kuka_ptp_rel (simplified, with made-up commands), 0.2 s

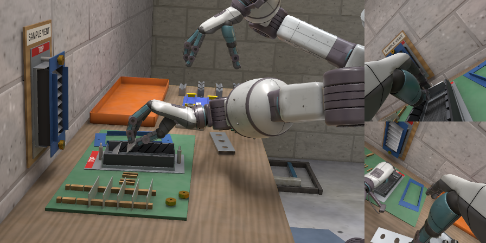R joints 146 34 -79 112 77 -96 75, 700 -17 258, 0 0 -100, 100 0 0, 119, tips 21 -14 152, 30 130 154, 6 130 155. L joints -38 132 63 113 7 -68 103, 901 200 75, 68 12 -72, -72 -6 -69, 0, tips 21 -48 153, 30 -65 154, 6 -67 154. Torso joints 269. Base. Camera 757 1595 512, 1 -96 -26, -100 -3 5

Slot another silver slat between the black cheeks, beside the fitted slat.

L: PTP_REL {A1 -0.64, A2 -0.53, A3 0.21, A4 -0.34, A5 -1.01, A6 1.41, A7 1.29}
